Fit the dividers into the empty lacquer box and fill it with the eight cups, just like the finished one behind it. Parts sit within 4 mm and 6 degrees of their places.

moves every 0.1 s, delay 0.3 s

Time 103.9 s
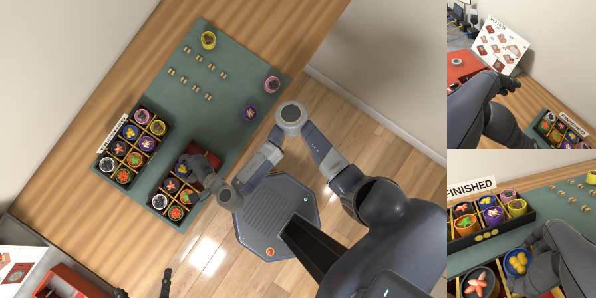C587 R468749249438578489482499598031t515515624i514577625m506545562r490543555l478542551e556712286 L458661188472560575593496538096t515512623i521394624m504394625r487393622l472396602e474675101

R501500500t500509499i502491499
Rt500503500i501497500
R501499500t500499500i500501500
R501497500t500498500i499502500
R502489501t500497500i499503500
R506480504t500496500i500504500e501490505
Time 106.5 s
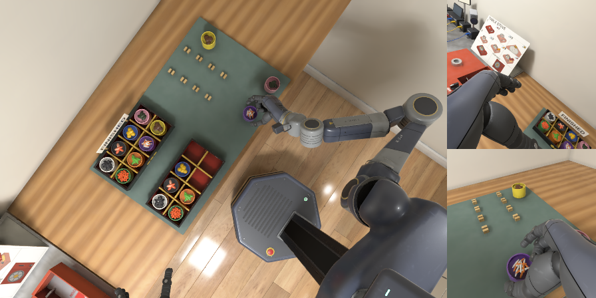C587 R529745298438578490483500599040t515509625i515584625m506543574r490541566l479539559e643699286 L458661188472560575593496538096t515512623i521394624m504394625r487393622l472396602e474675101

R500506499t500503500i500496500
R500512499t500504500i500495500
R500510499t500504500i500495500
R501504500t500504500i500495500
R501501500t500503500i500495500
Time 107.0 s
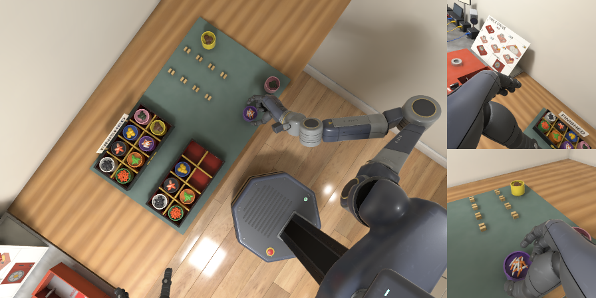C587 R529748298438578490484500599038t515510625i515582625m506543574r490541566l479539559e643701286 L458661188472560575593496538096t515512623i521394624m504394625r487393622l472396602e474675101

R501500499t500503500i500495500
Rt500502500i500498500
R501498499t500507499i500494499m500500498r500500498l500501499
R501489500t500511499i501490499m500500497r500500497l501500497
R499477499m500500497l501500497e497479508
R495467492t501513498i501487498m500500497r500500497l501500497
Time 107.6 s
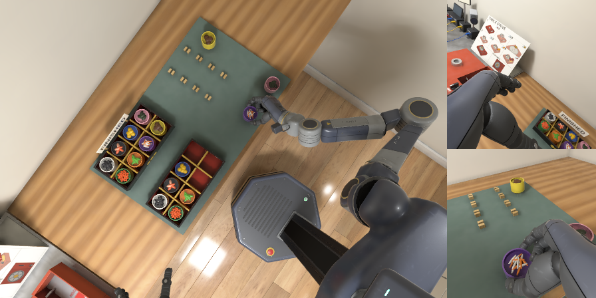C587 R529750298438578490484500599032t515513625i515577625m506543574r490541566l479539559e643704285 L458661188472560575593496538096t515512623i521394624m504394625r487393622l472396602e474675101

R489463483m500500497r500500497l500500497
R481471472m500500497e465490522
R474483464m500500497r500500497l500500498e451499527
R470493460e439509526
R469498458m500500497r500501497l500501498e430512521
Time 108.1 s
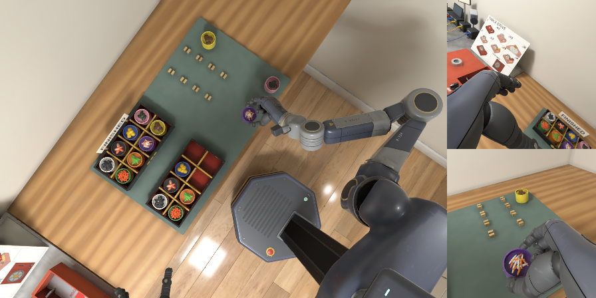C587 R526736294438578490484500599030t515515624i515576625m506544569r490540561l479539555e639695290 L458661188472560575593496538096t515512623i521394624m504394625r487393622l472396602e474675101

R470499458500499500500e426511512
R470499458e426510505
R470499458m500501498r499501499l500501499e426509497
R470499458e427506489
R470500458e432505483
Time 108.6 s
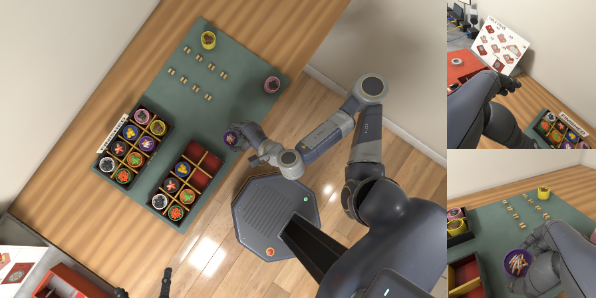C587 R509734272439578489483500599030t515515624i515576625m507544565r490541557l479540552e606699302 L458661188472560575592496538096t515512623i521394624m504394625r487393622l472396602e474675101

R470500458r500501499l500501499e437505477
R471501459500499500500e445504475
R474503462e453504472
R481507471e468504478
R488510482
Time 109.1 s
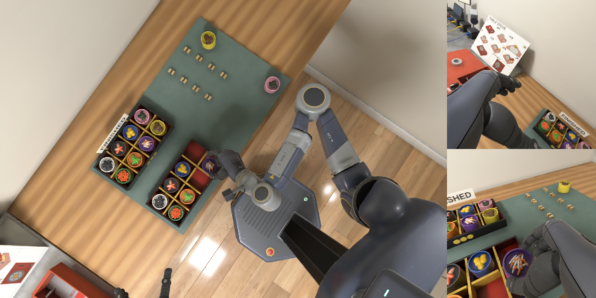C587 R491734250439578489483500599031t515515624i515576625m506545563r490542556l478541551e568702296 L458661188472560575592496538096t515512623i521394624m504394625r487393622l472396602e474675101

R495507492
hold
hold
hold
hold
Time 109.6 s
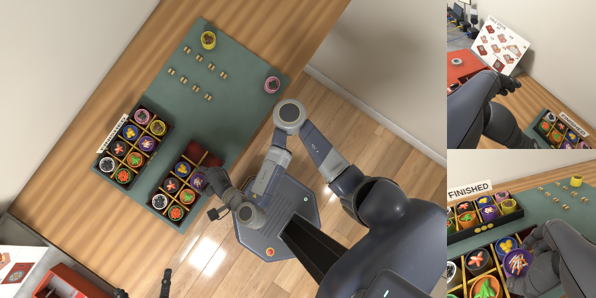C587 R483738239439578489482500598031t515515624i515576625m506545563r490543556l478542551e552704286 L458661187472560575593496538096t515512623i521394624m504394625r487393622l472396602e474675101

hold
R500507500501500500500
R500516500502500500500
R501520500
R501520501e503507500
R501517501e502505500
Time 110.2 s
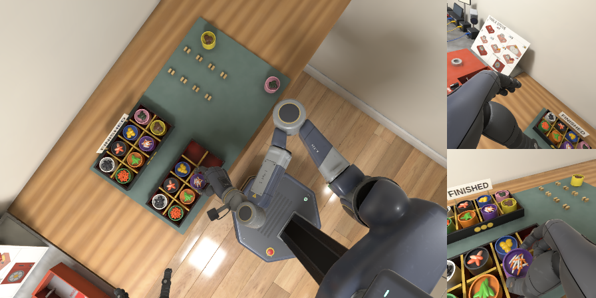C587 R483740239439579490482499598031t515515624i515576625m506545563r490543556l478542551e552705286 L458661187472560575593496538096t515512623i521394624m504394625r487393622l472396602e474675101

R502513500e502505500
R502507500e501502500
Re501501500
R501501500
Rt499512499
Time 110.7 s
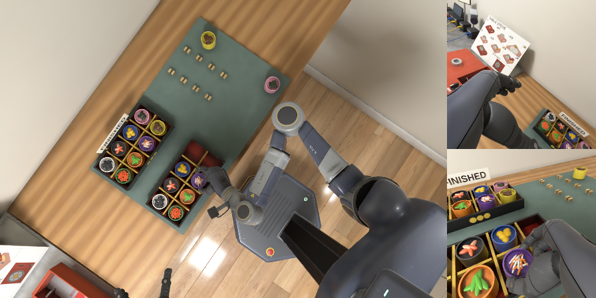C587 R482749239439579490482498598030t515515624i515576625m506545563r490543556l478542551e553709285 L458661188472560575593496538096t515512623i521394624m504394625r487393622l472396602e474675101

Rt499509499i501490499
R501500500t500503500i501497500
Rt500499500i500501500
R501499500t500498500i500502500
R501497501t500497500i500503500
R503488502t500496500i500504500
R506479506500501501500t500495500i500506500m500499505r500500503l500499504e502489506
R516479519500504501500t500497500m500500506r500499504l500499503e513489514
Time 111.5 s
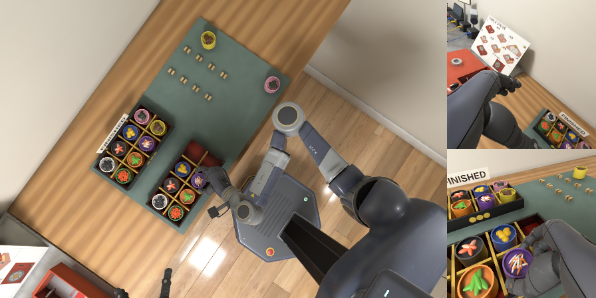C587 R483749239439579490482498598033t515513624i515578625m506545563r490543556l478542551e553709285 L458661188472560575593496538096t515512623i521394624m504394625r487393622l472396602e474675101

R526484532500506500500t500499500m500500506r500498507l501498506e527493521
R532491539500507500500m500500506r500499504l501499503e538497524
R534496542500508500500m500499505r500501503l500500503e543497523
R534499542499508500500r500500502l500500502e548497521
R533500542500508500500r500500502e551495519
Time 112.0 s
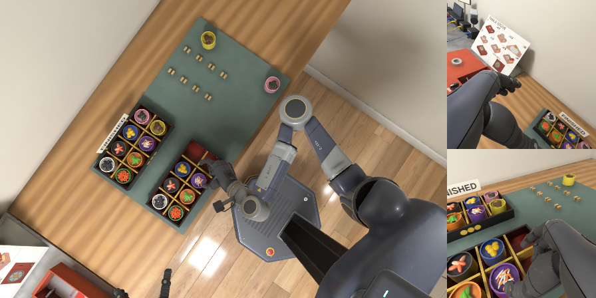C587 R489741247438578493487498599041t515508624i515584625m506544569r490541560l478540555e559705291 L458661187472560575593496538096t515512623i521394624m504394625r487393622l472396602e474675101

R533500542500508500500e554494514
R533499542500508500500r500499501l501500501e557493510
R534499542500508500500r500499501e559491506
R534500541500507500500r500499501e559489500
R533500541500508500500e559490496
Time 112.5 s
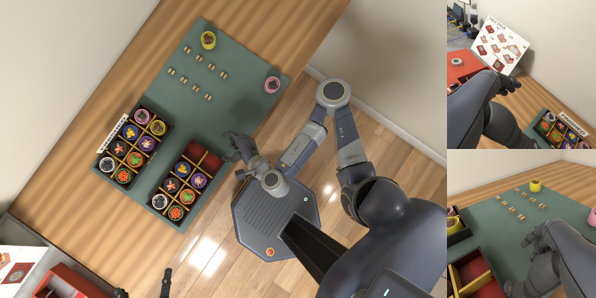C587 R507740270438578502502499600040t515508624i515584625m506543574r490541564l478539558e586703301 L458661188472560575593496538096t515512623i521394624m504394625r487393622l472396602e474675101

R533499542500508500500e556488490
R533500542500508500500e554488486
R533500542500508500500e550487483
R533499542500508500500e544489480
R533500541500508500500e540490479
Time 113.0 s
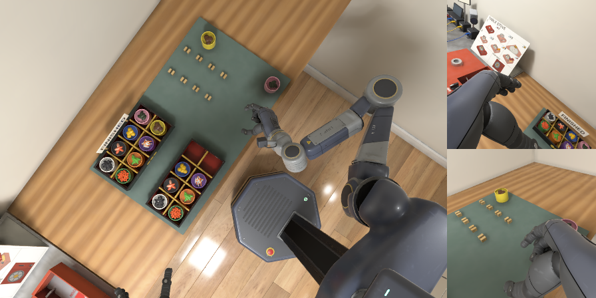C587 R525740293438578511516500599040t515508624i515584625m506543574r490540566l479540559e619697299 L458661188472560575593496538096t515512623i521394624m504394625r487393622l472396602e474675101

R532503540500508500500e533492480
R530508537500507500500e525495482
R522513526500505500500e516503487
R513516514500503500500e507508493
R505511506
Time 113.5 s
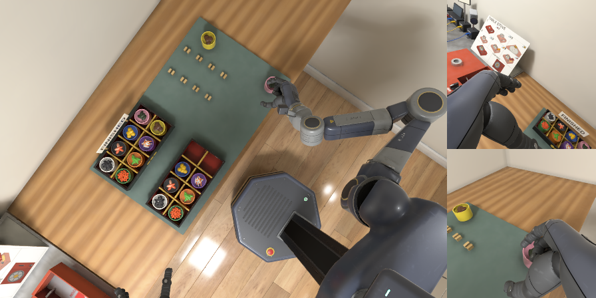C587 R543741316441578519531500595040t515508624i515584625m506543574r490540566l479540559e642692288 L458661188472560575593496538096t515512623i521394624m504394625r487393622l472396602e474675101

hold
hold
hold
hold
R500506499t500504500i500496500
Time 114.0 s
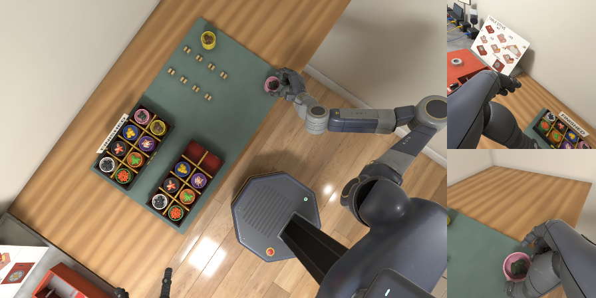C587 R550747324442578522535500594040t515508624i515584625m506543574r490540566l479540559e647693284 L458661188472560575593496538096t515512623i521394624m504394625r487393622l472396602e474675101

R500512499t500505500i500495500
R500510499i500495500
R501504499t500504500i500495500
R501501499t499504500i500495500
Ri500499500
Rt500503500i500497500
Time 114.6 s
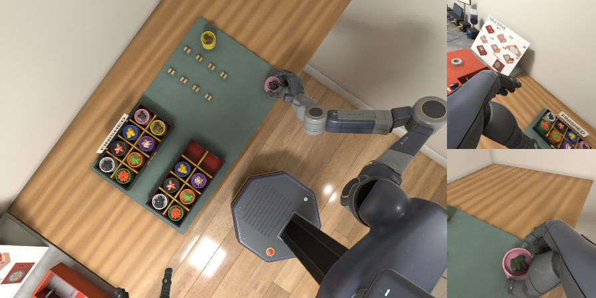C587 R549750324442578522535500594034t515512624i515580625m506543574r490540566l479540559e646696284 L458661188472560575593496538096t515512623i521394624m504394625r487393622l472396602e474675101

R500498500t501507499i501492499m500500498r500500498l500500499
R500488500t501510499i501487498m500500497r500500497l500500497e500491502
R499475498t501510499i501488498m500500497e501483503
R493465491501498500500t501512498i501487498m500500497r500500497l501500498e497478506
R483462483501496501500m500500497r500500497l501501498e489477511
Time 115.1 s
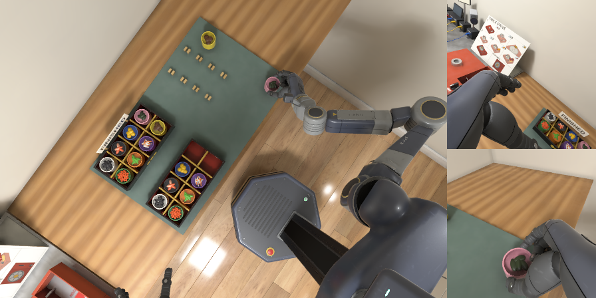C587 R549750324442578522535500594031t515514624i515577625m506543573r490540565l479540558e646697284 L458661188472560575593496538096t515512623i521394624m504394625r487393622l472396602e474675101

R472472474500494500500m500500497l501501498e478484519
R464485468500492500500t501512499m500500497r500500497l500500498e468495523
R460494465500491500500m500500497l500500498e459505524
R460498464500491500500m500500497r500501497l500500498e456507523
R461500464500491500500e452507520
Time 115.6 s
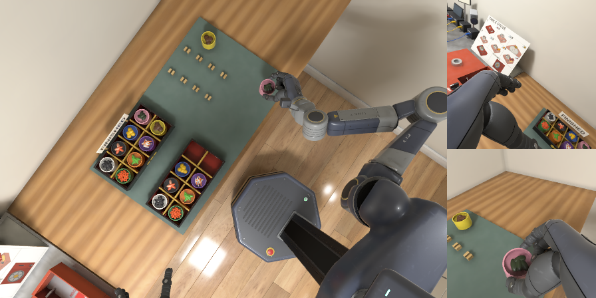C587 R540734316440578518529500596030t515515624i515576625m507543568r490540560l479540554e641687289 L458661188472560575592496538096t515512623i521394624m504394625r487393622l472396602e474675101

R461499464500490501500m500501498l500501498e450505515
R460499464500490501500e449504512
R460499464500491500500r499501499e446504509
R460499464500491500500e447505505
R460500463500491500500e448505501
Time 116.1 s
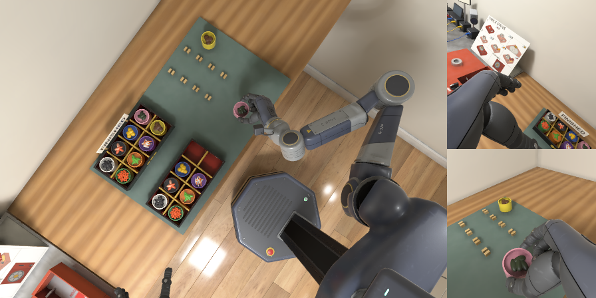C587 R517734296438578507512500599031t515515624i515576625m507544564r490541557l479541552e617689301 L458661188472560575593496538096t515512623i521394624m504394625r487393622l472396602e474675101

R461499464500491500500m500501499r500502499e448502496
R461499464500491500500e452502494
R461501465500491501500e455504490
R464503467500491501500e460504488
R473508475500493500500e471505490
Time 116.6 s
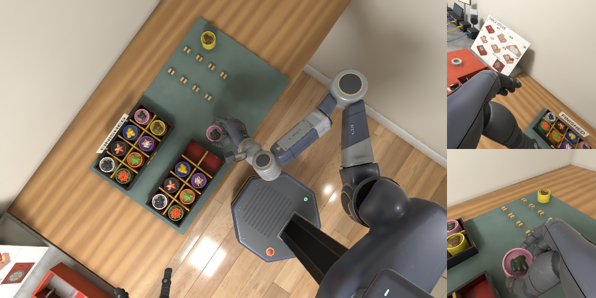C587 R495734277438578497495500600031t515515624i515576625m507545563r490543556l478541551e588691303 L458661188472560575592496538096t515512623i521394624m504394625r487393622l472396602e474675101

R483510484499495500500e482506492
R493506492
hold
hold
hold
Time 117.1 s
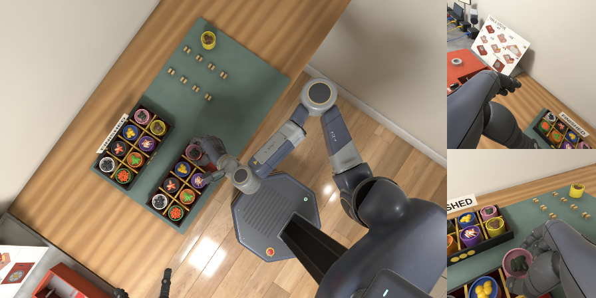C587 R479738263439578489482500598031t515515624i515576625m506545563r490543556l478541551e569694298 L458661187472560575593496538096t515512623i521394624m504394625r487393622l472396602e474675101

hold
hold
R501500500
R501500501
hold
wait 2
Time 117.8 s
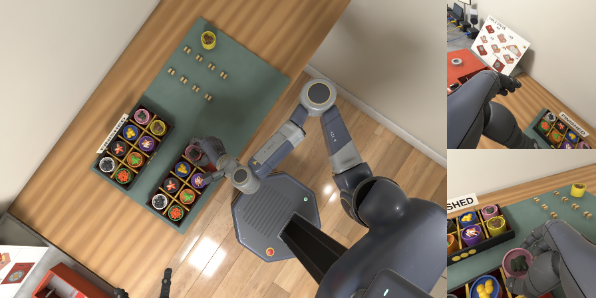C587 R479738263438578488482500598031t515515624i515576625m506545563r490543556l478541551e569694298 L458661188472560575593496538096t515512623i521394624m504394625r487393622l472396602e474675101

R501507500501500500500
R501516500
R501520500e499509498
R501520501e499507498
R501517500
R501513499
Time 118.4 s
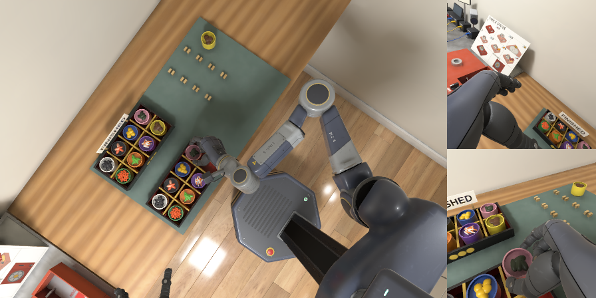C587 R479741263439578489482500598031t515515624i515576625m506545563r490543556l478541551e569696298 L458661188472560575593496538096t515512623i521394624m504394625r487393622l472396602e474675101

R502507500
hold
R501501500
Rt499513498
R501501500t499510499i501491499
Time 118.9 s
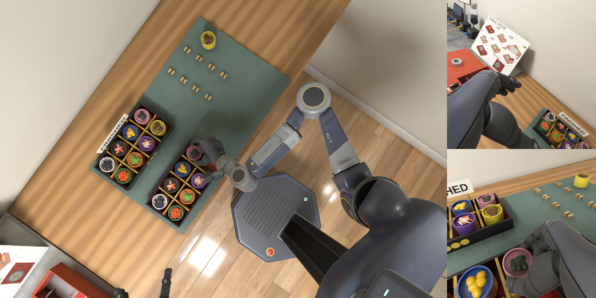C587 R479749263438578489482499598031t516514624i515576625m506545563r490543556l478541551e569700297 L458661188472560575593496538096t515512623i521394624m504394625r487393622l472396602e474675101

Rt500503500i501497500
R501500500t500499500i500501500
Rt500498500i500502500
R501497501t500497500i500503500
R501488502t500496500i500504500
R502479506500502500500t500495500i500506500m500499505r500498504l500500503
R504479521500505500500t499497500m500498507l500499503e509487506
R506483537500508501500t499499500m500498507r500498507l501498506e517487508
R507489547500511501500m500500506r500500504l500499503e520491508
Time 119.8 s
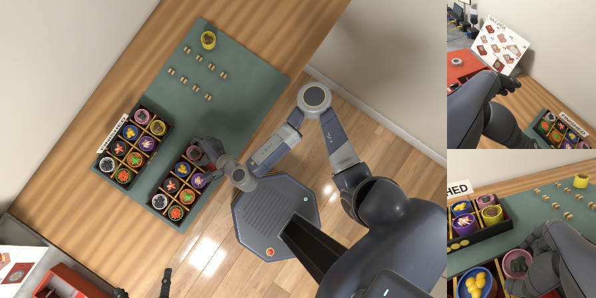C587 R479747264438578489482500598037t516511624i515580625m506545563r490543556l478541551e569699297 L458661188472560575593496538096t515512623i521394624m504394625r487393622l472396602e474675101

R507495549500512501500m500500505r500500504l500500503e520497507
R507499550501512501500l500500502e518501505
R507500550501511501500r500500502e517501504
R507499550500511501500r500500502e514499503
R507499550500512501500l501500501e513500503
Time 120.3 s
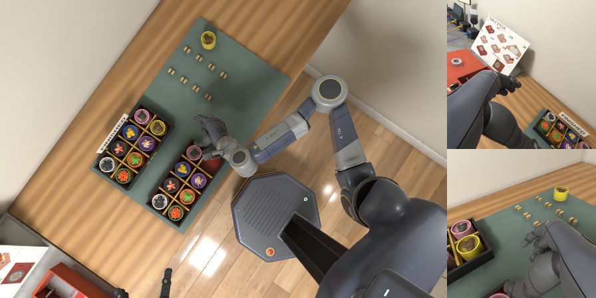C587 R481740284437578499498500600041t515508624i515585625m507543573r490541563l478540557e577694301 L458661188472560575593496538096t515512623i521394624m504394625r487393622l472396602e474675101

R507499549500512501500r500499501e509498502
R507500549500512501500l500500501e506500501
R507499549501512501500e502501500
R507499550501512500500e501501500
R507499550500511501500e499499500
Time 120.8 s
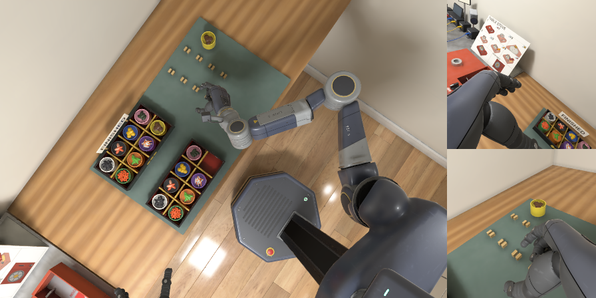C587 R485740312437577513520500598041t515508624i515585625m506543574r490541566l479540559e585694303 L458661188472560575593496538096t515512623i521394624m504394625r487393622l472396602e474675101

R506499549500511501500e494501499
R506499549501512501500e491502498
R506501549501512501500e487500498
R506504547500511501500
R506507543500510501500
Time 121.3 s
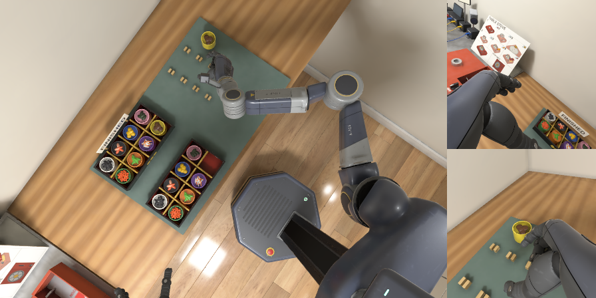C587 R489740340440576526540500592041t515508624i515585625m506543574r490540566l478539559e586694303 L458661188472560575593496538096t515512623i521394624m504394625r487393622l472396602e474675101

R505512530501508501500
R503515517501505500500
R501510506
hold
hold
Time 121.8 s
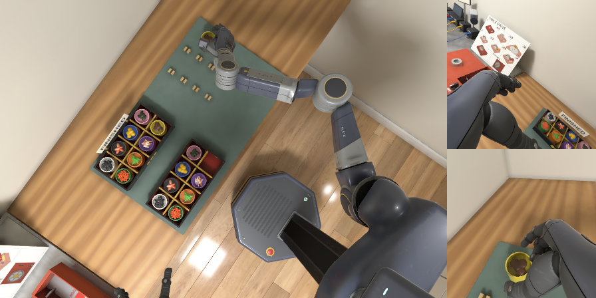C587 R492744364446575538557500582041t515508624i515585625m506543574r490540566l478540559e579697301 L458661188472560575593496538096t515512623i521394624m504394625r487393622l472396602e474675101

hold
hold
hold
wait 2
R501499499
hold
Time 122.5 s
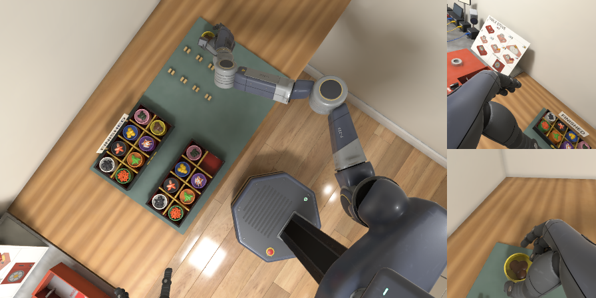C587 R492746366447575539558500581041t515508624i515585625m506543574r490540566l478539559e578698300 L458661188472560575593496538096t515512623i521394624m504394625r487393622l472396602e474675101

hold
R500506499t500504500i500496500
R500512498t500505500i500495500
R500511498i500495500e495502498
R501505499t500504500i500495500e497499499
Rt500503500i500495500
Rt500503500i500499500
R501499500t500501500i500498500
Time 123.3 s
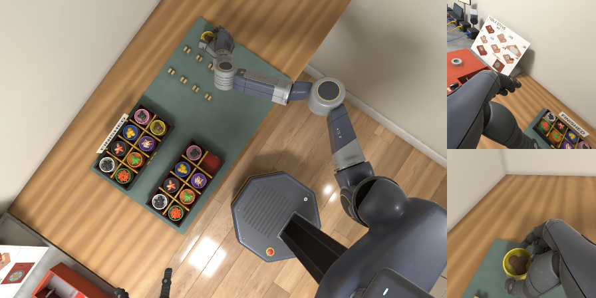C587 R492750365447575539558500581034t515512624i515580625m506543574r490540566l478540559e577699300 L458661188472560575593496538096t515512623i521394624m504394625r487393622l472396602e474675101

R501497500t500506499i501494499m500500499r500500498l501500499
R501488500t500510499i501489499m500500497r500500497l501500497
R501476498t501511499i501489499r500500497
R501465489500498500500t501512499i501488499m500500497r500500497l501500497
R502462478500495500500i501488498m500500497r500500497e513480506
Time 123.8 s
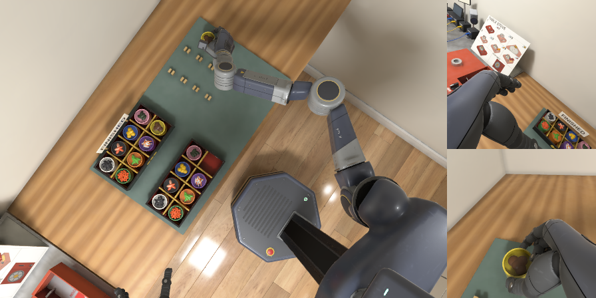C587 R492750365447575539558500581031t515514624i515577625m506543573r490540565l479540559e577699300 L458661188472560575593496538096t515512623i521394624m504394625r487393622l472396602e474675101

R503471465500493500500m500500497r500500497l500500498
R503484454500491500500t501512498m500500497r500500497l500500498
R502494449500489500500
R502498448500489500500m500500497r500501497l500501498e514500502
R502500448500489500500e512497502
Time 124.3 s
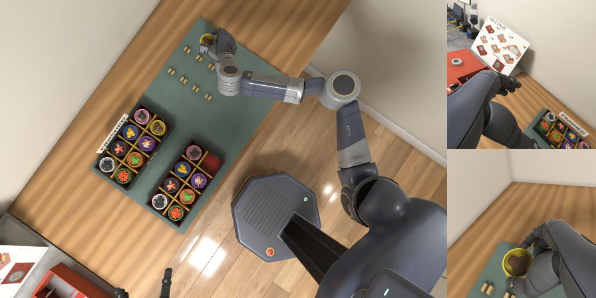C587 R492734354444575535552500586030t515515624i515576625m507543568r490540560l479540555e583692302 L458661188472560575593496538096t515512623i521394624m504394625r487393622l472396602e474675101

R503500448499489500500m500500497l500501498e509500501
R502500447499489500500e507501501
R502499447500489501500m500501498r499501499l500501499e502501500
R502500447500489500500e498500500
R502500448500489500500e496500500
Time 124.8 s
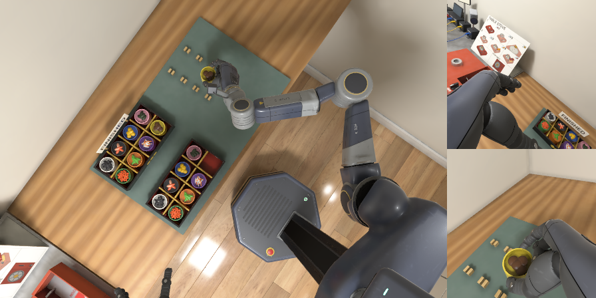C587 R493733325438575522533500594030t515515624i515576625m507543564r490541557l479541552e591691303 L458661188472560575593496538096t515512623i521394624m504394625r487393622l472396602e474675101

R502500448500489500500t502513499m500501500r500502499e494502500
R502499448499489500500e490502499
R502499448499489500500e486502498
R502500448500489500500e482502497
R502500448500489500500e479503496
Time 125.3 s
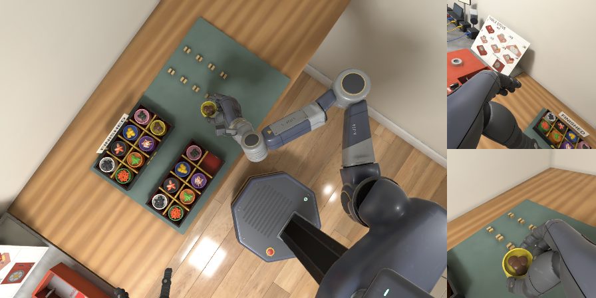C587 R493734296434575509513500599031t515515624i515577625m507545563r490542556l478542551e590692303 L458661188472560575593496538096t515512623i521394624m504394625r487393622l472396602e474675101

R502500448500489500500e475503494
R502502450500489500500e474506492
R502504453500490500500e473506491
R502507464500492500500e479507492
R502510476500495500500e486506495
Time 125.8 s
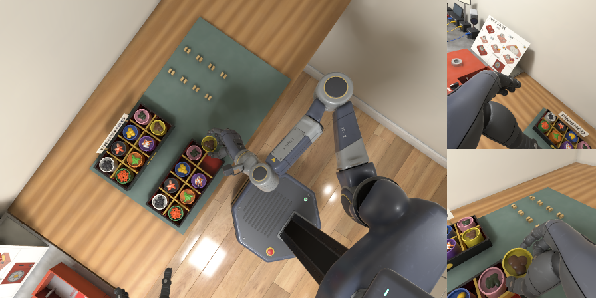C587 R493734267434575496493500600031t516515624i515577625m507545563r490543556l478542551e579693301 L458661188472560575593496538096t515512623i521394624m504394625r487393622l472396602e474675101

R502507489500497500500
hold
hold
hold
hold
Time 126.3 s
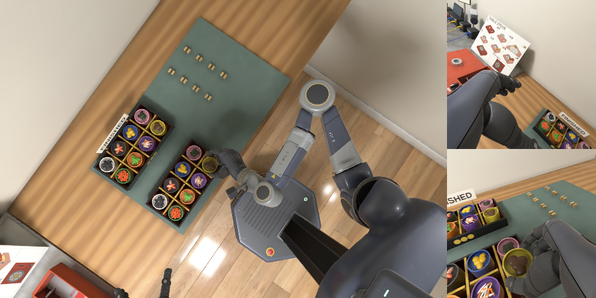C587 R493738253435575489482499598031t516515624i515577625m507545563r490543556l478542551e569696298 L458661188472560575593496538096t515512623i521394624m504394625r487393622l472396602e474675101

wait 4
R501508501500500499500
R501516501501500499500e502516498
R501520500e505526497
R501520500e508529496
R501517500e508524496
